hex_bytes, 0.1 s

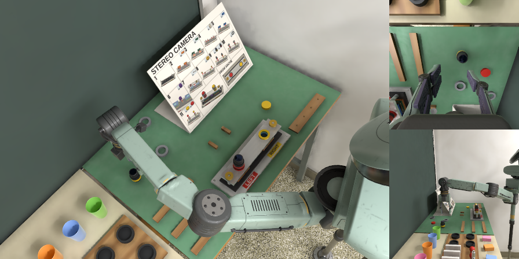R -316 1057 561, 2 100 0, -76 1 65, 58. Base. Camera 2007, -10 84 54, 99 11 0

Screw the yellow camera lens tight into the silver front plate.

84386D87B7FF8156EB852800800800
